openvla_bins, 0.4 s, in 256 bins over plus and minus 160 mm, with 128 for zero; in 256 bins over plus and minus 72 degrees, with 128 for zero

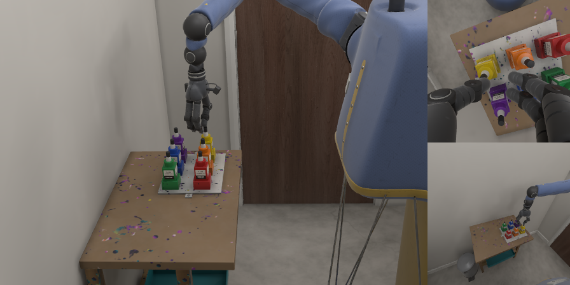R -47 -65 1815, 6 89 46, -45 43 -78, 27, tips 0 -26 177, 15 25 178, -15 24 178. Base. Camera 946, -6 -89 -46

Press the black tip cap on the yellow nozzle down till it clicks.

131 132 134 128 128 128 46 128 128 128 128 128 128 128 128 128 128 128 128
